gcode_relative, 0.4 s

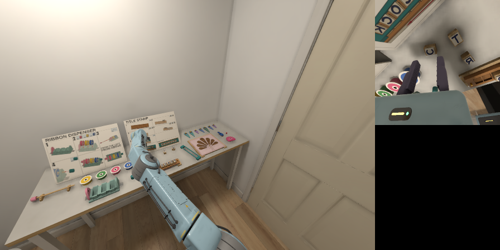R 797 93 58, 15 -5 -99, -44 -90 -2, 37. Camera 20 142 730, 76 -41 -50, -47 -88 0

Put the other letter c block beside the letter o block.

G91 G1 X2.7 Y-0.4 Z-16.4 A0.0 B0.0 C-0.6 S36.6
